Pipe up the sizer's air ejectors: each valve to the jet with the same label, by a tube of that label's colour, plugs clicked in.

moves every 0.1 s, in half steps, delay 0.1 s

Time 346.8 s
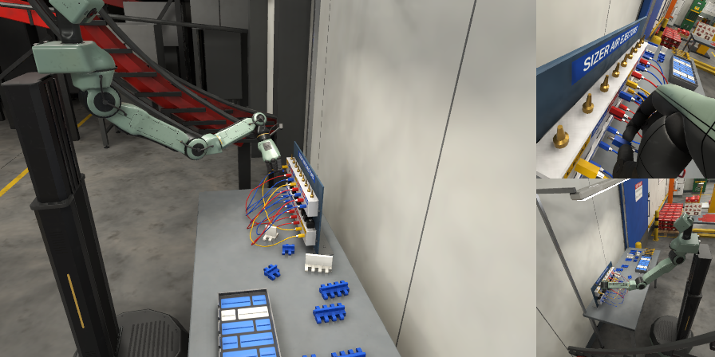C525 R515672633528596508516503401000t522542629i524567631m508554576r487552567e421631608

R520500502
R514498502500500500500
R510498500
R508498502
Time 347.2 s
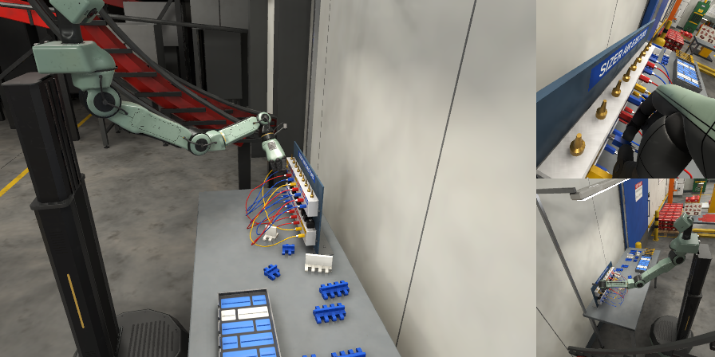C525 R518672633526596508517503402000t522542629i524567631m508554576r487552567e424626609

hold
hold
hold
hold
hold
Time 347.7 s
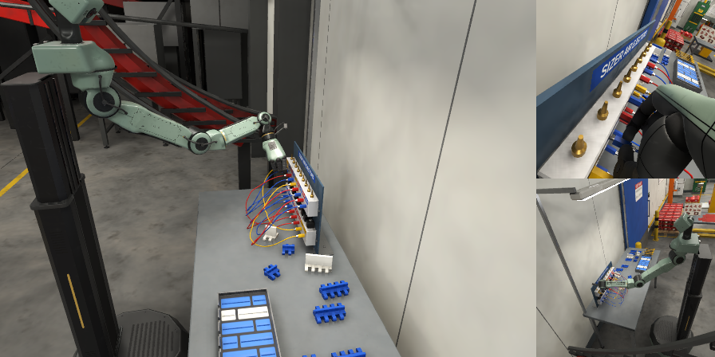C525 R519672633526596508517503402000t521542629i524567632m508554576r487552567e425625609

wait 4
R504500502500502500500t503517491i504482488m500499500r500499501
R506500504500506500500t504524486i505476483
R510500506500506500500r500500501
R516500506t505525485i506475482
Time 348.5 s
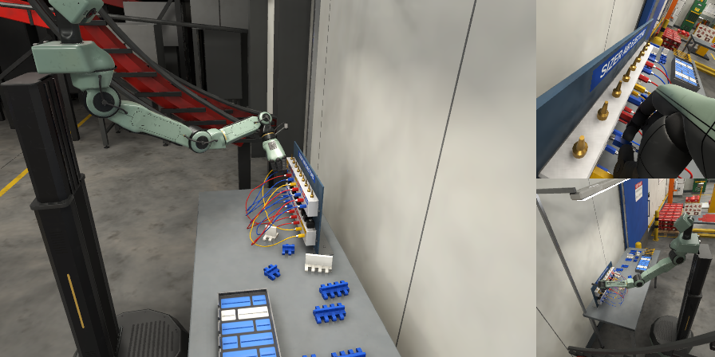C525 R519672633526596507515503401000t521543629i525568632m508554576r487551568e425624610

R520498506t505524486r500501499
R524500506
R528500508
R530500508
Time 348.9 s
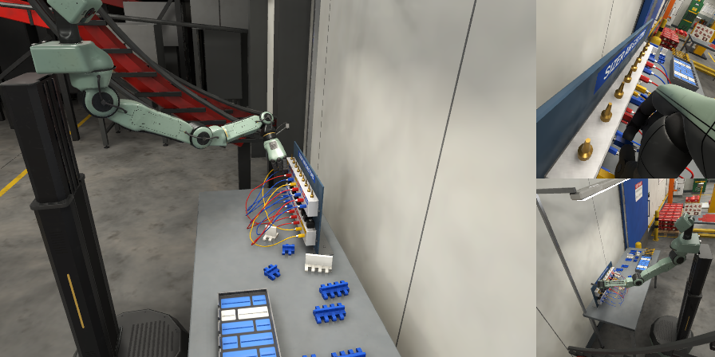C525 R520672634526596506514503401000t518544628i524568632m508554576r487552567e428619611

hold
hold
hold
hold
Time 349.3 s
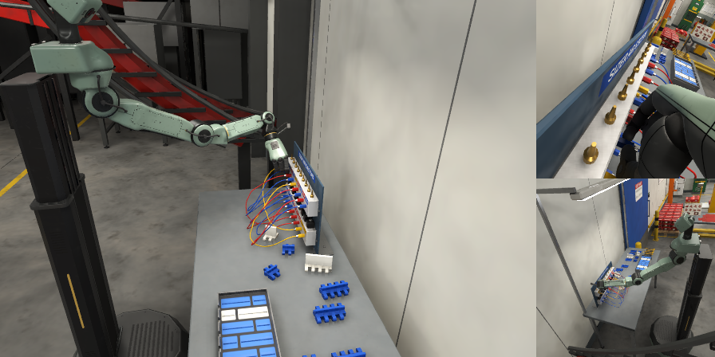C525 R521672634526596507514503401000t518544628i524568632m508554576r487552567e429618611

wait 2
R514502504t504513494i503486492
R508500502t499500500i500499500
R504500502t500499500i500501500
R498502500
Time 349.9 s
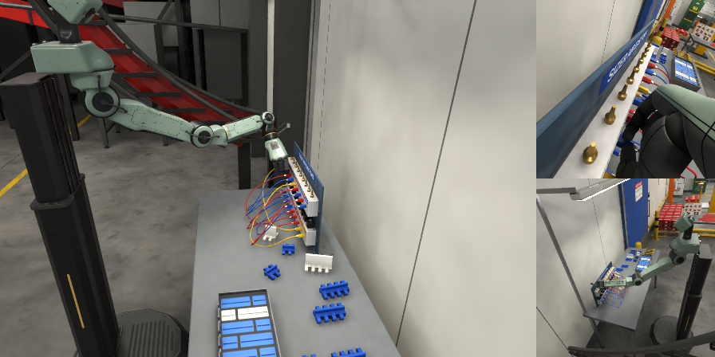C525 R521672634526596507514503401000t518543628i525568632m508554576r487552567e428619611

R484500498t501499500i500501500
R470492496t500498500
R462474495t500494500i499505500m500500501r500500501
R458458497502500498500t502492500i499510498m500499506r500498505
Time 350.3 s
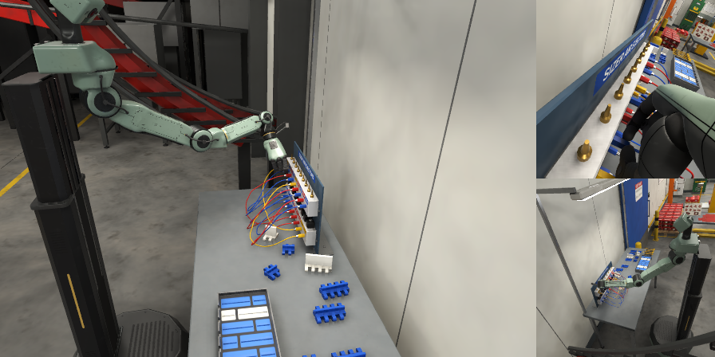C525 R518671633526596507514503401001t518541628i524570633m508554576r487552567e424626609

R458450509506498490500t503490500i499511498m500498509r500498506
R458450519510496484500t503489500i499510498m500499509r500499506
R454450523512494482500t502493501m500500507r500499506
R448450519514494482500t501497501r500499506
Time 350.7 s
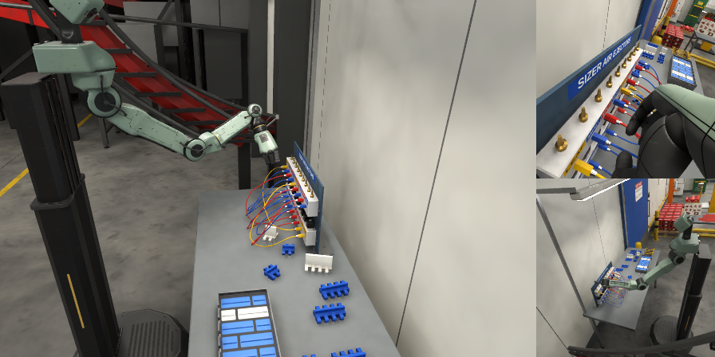C525 R509660636534593514517508402019t521529628i523583630m508552586r487550574e415636608

R444450517516494480500t501501500r500498505
R450456511514496482500m500500501
R458466505510496488500
R474480502506498492500
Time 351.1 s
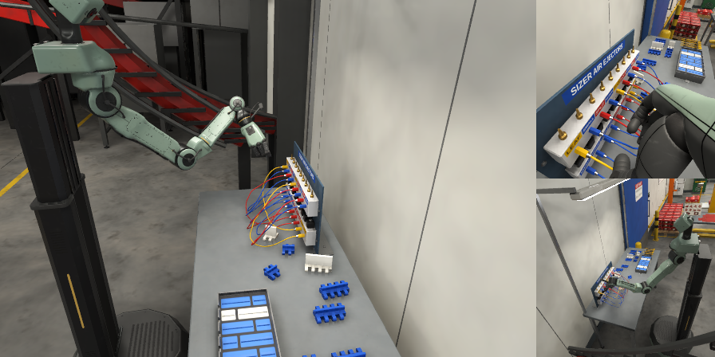C525 R498649640546585525523516404020t522529629i523584630m508552589r487548579e407645606

R490492502
hold
hold
hold
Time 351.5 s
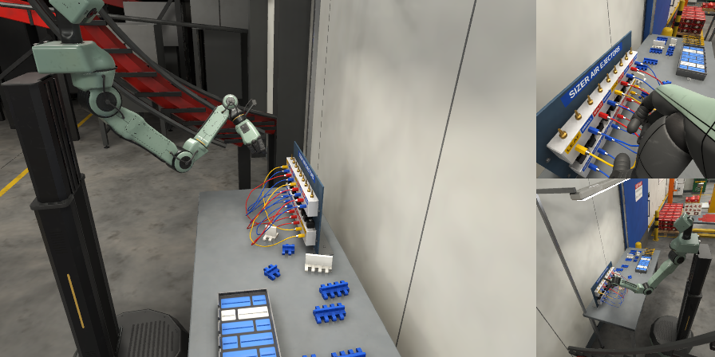C525 R496647640548584527524517404020t522529628i523584630m508552589r487548580e405645606

hold
hold
hold
hold
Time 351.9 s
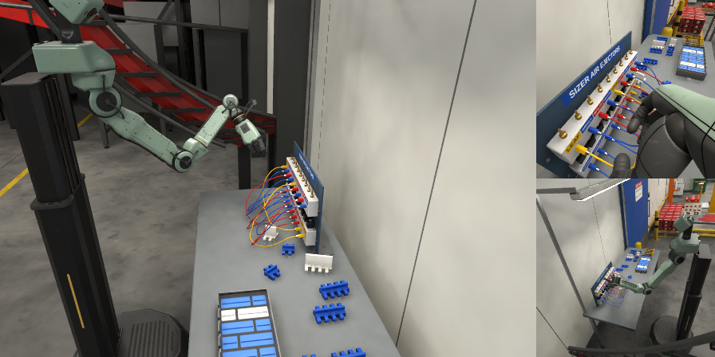C525 R496647640548584527524517404020t522529628i523584630m508552589r487548580e405645606

hold
hold
hold
hold
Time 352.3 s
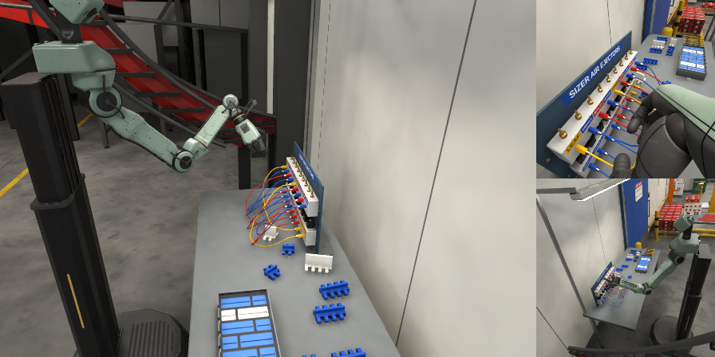C525 R496647640548584527524517404020t522529628i523584630m508552589r487548580e405645606

done
